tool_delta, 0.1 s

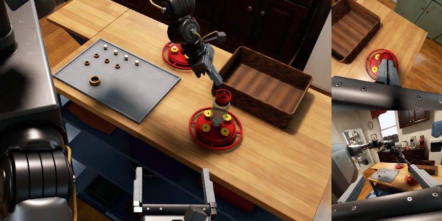R 57 608 388, -3 7 100, 100 1 3, 110. L 231 858 913, 61 78 -12, -18 0 -98, 3. Camera 1985, 5 74 67, 100 -7 0

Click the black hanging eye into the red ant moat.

R500500500500500500500 L507500509500500500497
